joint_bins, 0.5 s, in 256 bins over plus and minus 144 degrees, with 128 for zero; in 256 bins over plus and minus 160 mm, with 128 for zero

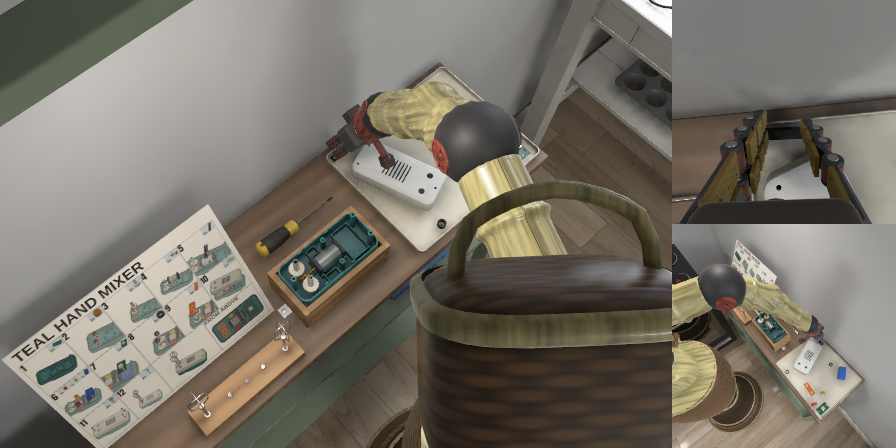R joints -2 26 45 74 32 13 -47, 738 55 44, 39 13 -91, 32 -95 1, 39. Torso joints 312. Base. Camera -38 339 1439, 39 -13 -91, -33 -94 -1

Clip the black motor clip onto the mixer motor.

128 128 129 127 129 128 127 74 128 128 128 128
